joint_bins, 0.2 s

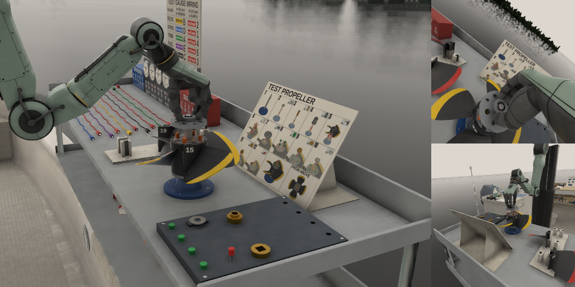R joints 8 7 123 8 -93 -7, 575 -19 1110, 1 3 -100, 100 4 2, 34, tips 19 28 149, 31 81 150, 8 81 150, -13 52 69. Torso joints 832. Base. Camera 69 -1185 1466, 43 84 -33, 89 -45 1

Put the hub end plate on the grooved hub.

129 124 123 128 136 127 42 128 128 128 128 128 128 128 128 128 128 128 128 128 128 128 128
